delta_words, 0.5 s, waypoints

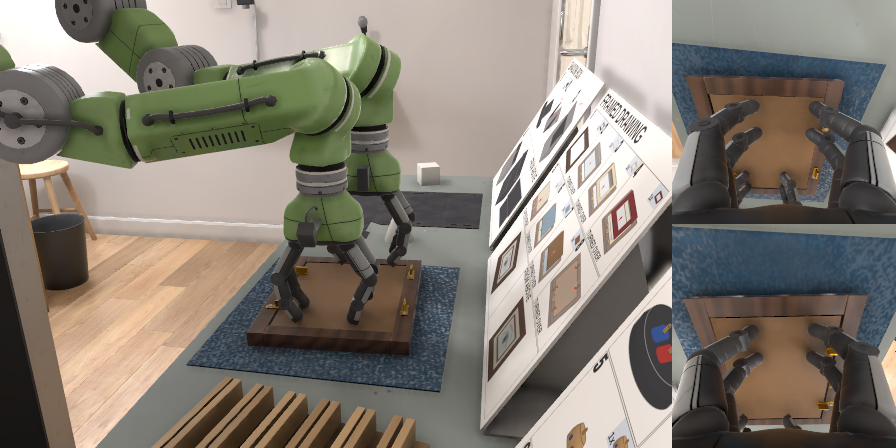R -25 352 707, 0 100 0, -98 0 18, 54, tips 19 -35 147, 18 35 147, -18 35 147, -18 -34 146. L 34 335 845, -1 100 0, 98 1 -18, 54, tips 18 35 146, 18 -35 147, -18 -34 147, -18 35 147. Base. Camera 383, -1 33 94, 100 4 0

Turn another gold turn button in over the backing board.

R left 1 down 5 near 1 tipaway 0t500500500i500499500m500500500r500496501 L right 32 down 14 away 9 tipaway 0 close 1t501501500i500500499m500500500r500500499 B500500500
